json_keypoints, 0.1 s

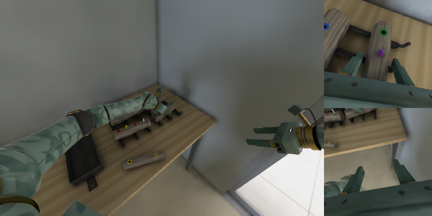R 522 -217 193, 34 61 -71, 87 -49 0, 66. L 686 198 63, 61 -28 -74, -41 -91 0, 66. Base. Head 20 41. Camera 148 28 576, 71 25 -66, 34 -94 0
{"right": {"points": [480.3, -290.1, 278.4, 483.9, -195.7, 192.7, 559.4, -237.9, 193.0]}, "left": {"points": [612.6, 231.1, 152.0, 668.3, 158.2, 63.5, 704.0, 236.9, 63.3]}, "base": [0.0, 0.0, 0.000], "head": [0.345, 0.723]}

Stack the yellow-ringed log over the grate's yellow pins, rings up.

{"right": {"points": [480.1, -290.1, 278.7, 483.7, -195.7, 192.9, 559.2, -237.9, 193.3]}, "left": {"points": [610.2, 230.3, 196.5, 665.6, 157.2, 107.9, 701.6, 235.8, 107.7]}, "base": [0.0, 0.3, 0.001], "head": [0.342, 0.723]}
